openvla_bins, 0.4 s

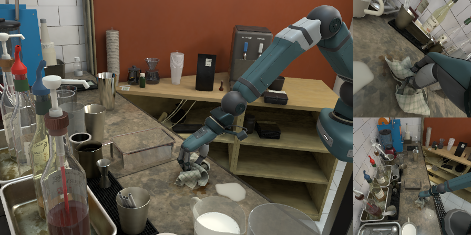R 45 158 942, -13 91 39, -92 3 -38, 0, tips 18 40 123, 21 56 126, 4 53 125. Camera 1445, 5 -91 -41

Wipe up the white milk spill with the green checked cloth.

144 141 102 129 117 125 0 128 128 128 128 128 128 128 128 128
